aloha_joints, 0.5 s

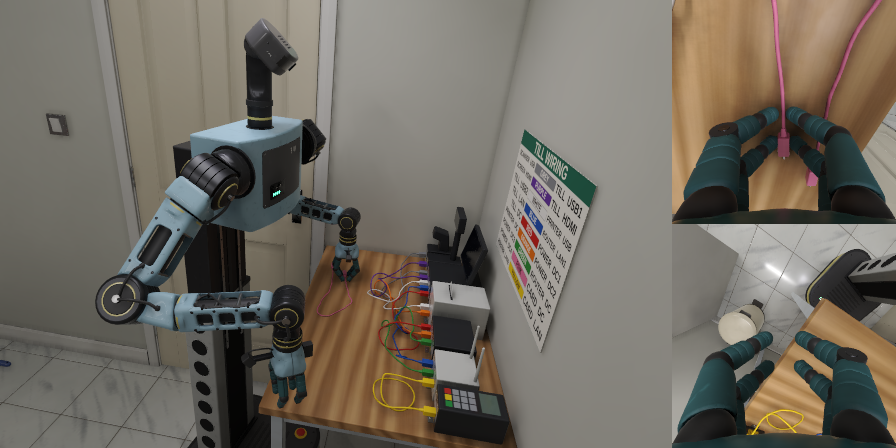R joints -26 41 2 128 37 -95 -110, 295 -314 98, 0 0 -100, -68 73 0, 22, tips 18 -19 131, 19 19 131, -19 19 131, -19 -19 131. L joints -44 10 13 126 16 -84 18, 200 322 16, 0 1 -100, -92 -40 0, 7, tips 19 10 132, 19 -13 131, -19 -14 132, -19 13 132. Torso joints 871. Base. Camera 593 -903 798, -31 86 -41, 93 36 6
[-0.772, 0.167, 0.230, 2.202, 0.275, -1.459, 0.323, 0.06, 0.019, 0.010, 0.132, 0.019, -0.013, 0.131, -0.019, -0.014, 0.132, -0.019, 0.013, 0.132, -0.446, 0.720, 0.031, 2.241, 0.654, -1.666, -1.920, 0.20, 0.018, -0.019, 0.131, 0.019, 0.019, 0.131, -0.019, 0.019, 0.131, -0.019, -0.019, 0.131, 0.871, 0.000, 0.000, 0.000]

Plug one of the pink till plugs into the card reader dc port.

[-0.740, 0.234, 0.145, 2.314, 0.264, -1.581, 0.268, 0.00, 0.019, 0.000, 0.131, 0.019, -0.004, 0.131, -0.019, -0.013, 0.131, -0.019, 0.013, 0.131, -0.445, 0.720, 0.031, 2.240, 0.654, -1.666, -1.921, 0.20, 0.018, -0.020, 0.131, 0.019, 0.020, 0.131, -0.019, 0.019, 0.131, -0.019, -0.020, 0.131, 0.871, 0.000, 0.000, 0.000]
